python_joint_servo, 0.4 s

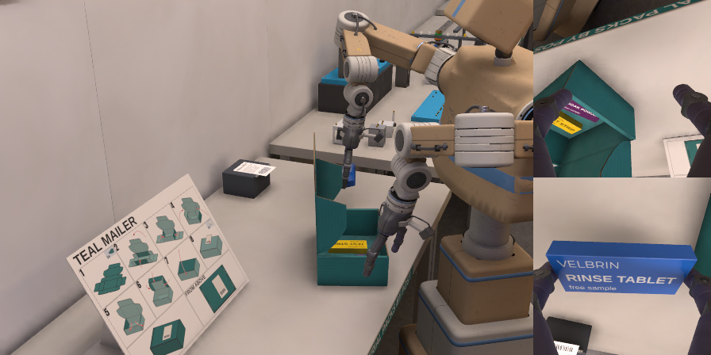R joints 115 44 -118 140 -73 -4 109, 298 -295 927, 12 -5 -99, 30 96 -1, 114, tips 0 -67 147, 0 64 147. L joints 110 35 -114 127 -57 -3 41, 343 171 927, 13 -22 -97, 76 65 -4, 97, tips 0 57 146, 0 -57 147. Torso joints 504. Base. Camera 762 1340 1662, -13 -91 -40, -99 16 -3
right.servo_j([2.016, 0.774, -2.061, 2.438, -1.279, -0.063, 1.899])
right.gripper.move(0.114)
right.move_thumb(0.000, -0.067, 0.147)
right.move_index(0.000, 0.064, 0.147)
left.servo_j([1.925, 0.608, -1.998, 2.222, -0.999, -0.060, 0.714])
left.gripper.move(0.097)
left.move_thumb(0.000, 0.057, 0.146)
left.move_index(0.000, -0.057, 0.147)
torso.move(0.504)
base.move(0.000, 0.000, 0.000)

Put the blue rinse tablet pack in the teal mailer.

right.servo_j([1.963, 0.423, -1.940, 2.367, -1.217, 0.040, 2.080])
right.gripper.move(0.099)
right.move_thumb(0.000, -0.057, 0.149)
right.move_index(0.000, 0.048, 0.149)
left.servo_j([1.911, 0.628, -2.002, 2.111, -0.951, 0.054, 0.294])
left.gripper.move(0.098)
left.move_thumb(0.000, 0.058, 0.146)
torso.move(0.502)
